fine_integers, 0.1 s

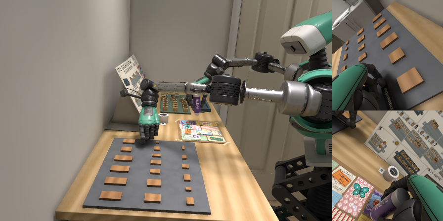R 549 -47 96, -7 -1 -100, 92 40 -7, 25, tips 15 25 125, 24 65 126, 6 64 125, -10 43 56, -22 41 51. L 650 287 8, 0 1 -100, 43 -90 0, 29, tips 16 -16 107, 16 -77 108, 6 -44 72, -10 -40 64, -21 -39 58. Base. Camera 196 1193 440, 36 -89 -28, -92 -39 6
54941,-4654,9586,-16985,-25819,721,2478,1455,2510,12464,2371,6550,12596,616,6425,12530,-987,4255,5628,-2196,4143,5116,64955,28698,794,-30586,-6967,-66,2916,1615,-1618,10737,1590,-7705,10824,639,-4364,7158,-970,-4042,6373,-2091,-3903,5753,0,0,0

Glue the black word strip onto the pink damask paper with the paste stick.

54892,-4648,9670,-16988,-25822,711,947,1555,3310,12264,2270,6001,12477,616,6186,12391,-988,4255,5713,-2127,4146,5167,64986,28699,2244,-30583,-6975,-66,2633,1637,-1812,10655,1638,-7517,10756,637,-4363,7147,-980,-4054,6352,-2060,-3902,5795,3,-19,2
